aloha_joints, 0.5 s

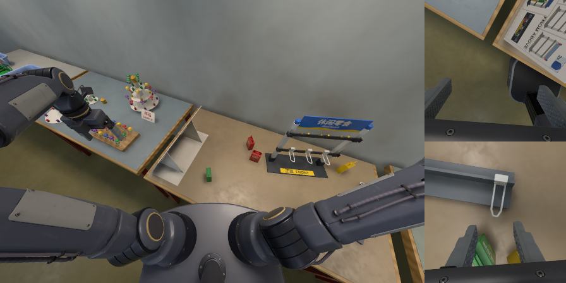R joints 60 26 -15 106 -43 22 87, 136 -636 138, -19 -28 -94, -87 50 3, 45. L joints 18 3 -2 93 -19 77 -17, 370 411 402, 0 0 -100, 0 -100 0, 110. Torso joints 567. Base. Head 0 54. Camera 44 0 831, 58 0 -81, 0 -100 0
[0.315, 0.057, -0.036, 1.622, -0.333, 1.351, -0.297, 1.00, 1.045, 0.452, -0.265, 1.856, -0.749, 0.387, 1.510, 0.41, 0.567, 0.000, 0.000, 0.000, 0.002, 0.950]

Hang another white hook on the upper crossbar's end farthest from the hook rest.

[0.315, 0.057, -0.036, 1.622, -0.333, 1.351, -0.296, 1.00, 0.998, 0.603, -0.394, 1.744, -0.725, 0.370, 1.743, 0.41, 0.567, 0.000, 0.000, 0.000, 0.003, 0.950]
